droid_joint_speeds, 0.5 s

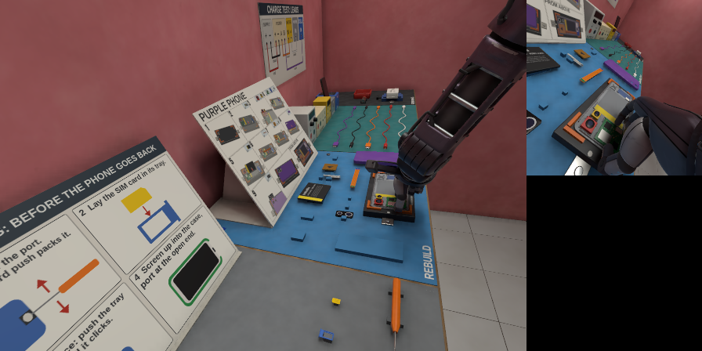R joints 59 130 -130 98 38 -37 145, -87 -636 824, 5 -9 -99, -64 -77 4, 21, tips 14 16 91, 14 61 92, 5 38 54, -9 35 49, -18 34 44. Torso joints 637. Base. Camera 309 -186 1201, -19 -87 -45, -95 27 -12

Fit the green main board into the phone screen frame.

[0.00, 0.00, 0.00, 0.00, 0.00, 0.00, 0.00, 0.65, -0.002, -0.017, 0.003, -0.002, 0.021, 0.004, 0.000, 0.000, 0.000, 0.000, 0.000, 0.000, 0.000, 0.000, 0.000, 0.000, 0.000, 0.000, 0.000]
